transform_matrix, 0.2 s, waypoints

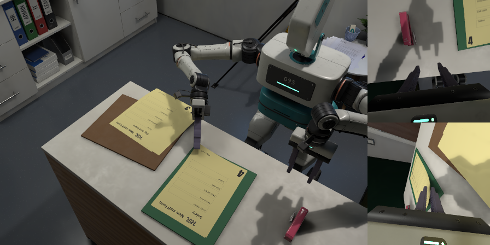R 583 -131 34, 70 51 -50, -40 -29 -87, 12. L 489 229 78, 7 0 -100, 5 -100 0, 60. Base. Camera 1230 355 1026, -52 -44 -73, -63 77 -1
right matrix: 0.583 -0.404 0.705 0.583 -0.812 -0.290 0.506 -0.131 0.000 -0.868 -0.497 0.034; gripper: 0.012
left matrix: 0.996 0.052 0.073 0.489 0.052 -0.999 0.000 0.229 0.073 0.004 -0.997 0.078; gripper: 0.060
base: 0.000 0.000 0.000

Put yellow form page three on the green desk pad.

right matrix: 0.583 -0.405 0.704 0.557 -0.812 -0.291 0.506 -0.151 0.000 -0.867 -0.498 0.035
